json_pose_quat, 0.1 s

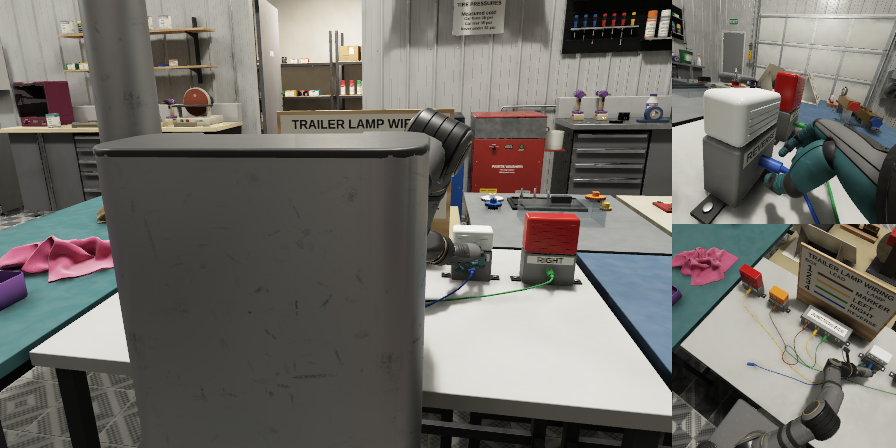R 609 -201 45, 63 -18 -75, 2 -97 24, 16, tips 13 19 104, 13 60 105, 5 36 60. Base. Camera -454 -106 463, 94 19 -29, 19 -98 -3
{"arm": {"position": [0.609, -0.201, 0.045], "rotation": [0.114, 0.935, 0.048, 0.331], "gripper": 0.016, "thumb": [0.013, 0.019, 0.104], "index": [0.013, 0.060, 0.105], "middle": [0.005, 0.036, 0.060]}, "base": [0.000, 0.000, 0.000]}

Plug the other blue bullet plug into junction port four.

{"arm": {"position": [0.575, -0.171, 0.074], "rotation": [0.083, 0.932, 0.107, 0.337], "thumb": [0.013, 0.020, 0.104], "middle": [0.005, 0.036, 0.063]}}
